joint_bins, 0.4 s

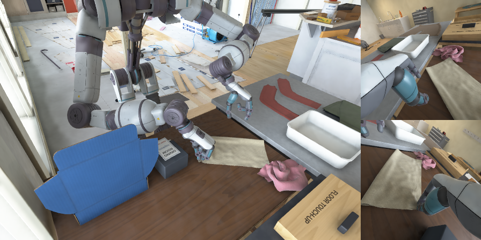R joints 40 26 -35 108 28 -72 10, 649 -52 24, -1 1 -100, 85 52 -1, 0, tips 21 50 153, 25 65 155, 8 56 78. L joints 63 57 -71 129 19 -90 119, 595 218 105, 21 -21 -96, -71 -71 0, 38, tips 21 -18 153, 21 -98 155, 9 -55 93. Torso joints 508. Base. Camera 1116 -518 736, -63 47 -61, 58 82 3

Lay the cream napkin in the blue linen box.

134 126 129 135 129 116 132 0 128 128 128 128 128 128 128 128 128 128 128 128 128 128 128 128 81 128 128 128 128 128 128 128 128 128 128 128 128 128
